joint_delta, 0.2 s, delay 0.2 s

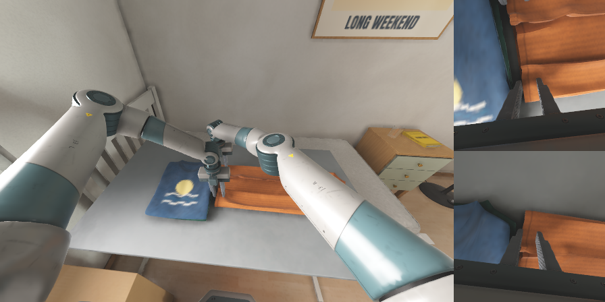R joints 82 -15 -109 32 97 -79 -133, 724 88 32, 0 -10 -100, 0 -100 10, 30. L joints 98 23 -126 105 89 -51 80, 556 87 32, 0 -10 -99, 0 -99 10, 32. Torso joints 668. Base. Camera 141 10 662, 76 7 -65, 9 -100 0

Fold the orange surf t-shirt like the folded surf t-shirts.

R483489499471492507485500 L482499497490488509497497 B500500500
